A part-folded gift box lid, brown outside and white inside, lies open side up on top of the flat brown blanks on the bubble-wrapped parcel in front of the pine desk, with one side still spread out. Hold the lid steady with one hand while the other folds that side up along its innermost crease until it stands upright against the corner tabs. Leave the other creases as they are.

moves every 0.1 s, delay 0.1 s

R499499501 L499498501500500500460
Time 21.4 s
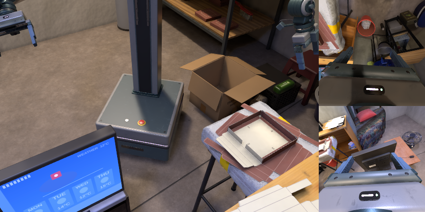C542 R382629458536550421407513465110e376614590 L647656484537590477569489571110e630525536

L492499496498496503460
L480502488496491508460
L466505478494484514460
L453508470492479519460
L443510463492475523468
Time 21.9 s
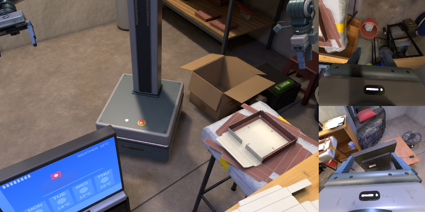C542 R382629458536550421407513465110e376613590 L640658480531592478561499579052e631532544

L438512460493473525500
L437513458494472526500
L437513458496471526500
L437513459497471526500
L438513460499471526500
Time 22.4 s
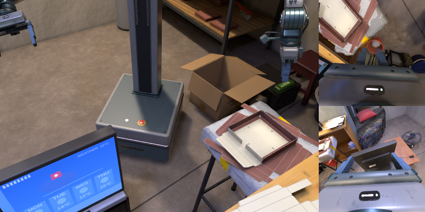C542 R382629458536550421407513465110e376614590 L613664461503597477516523596030e620568553

L438514460501471525500
L439516460503471525500
L439518461505472525500
L442520463507473525500
L448522467508475523500
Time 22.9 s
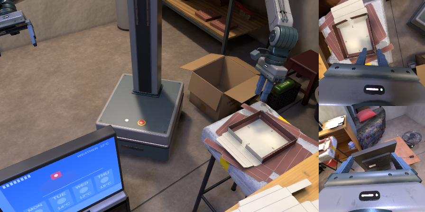C542 R382629458536550421407513465110e376614590 L588672444477595477468515594030e601591542

L459522475507479519500
L471519484506484513500
L484512493
L494505498501496503500
hold
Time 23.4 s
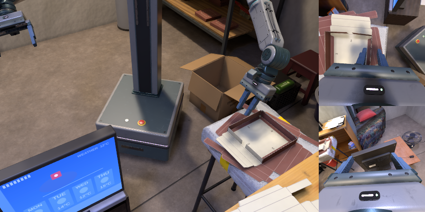C542 R382629458536550421407513465110e376613590 L576679436464591478447500585030e589599534

hold
R500499501
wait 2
L499498501
L499497502
hold
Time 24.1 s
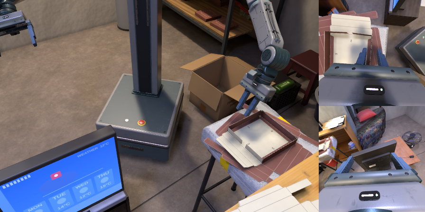C542 R382629458536550421407513465110e376614590 L576679436464591478447500585030e589599534

L500497502
hold
hold
hold
L498507498500500500495
L495515496
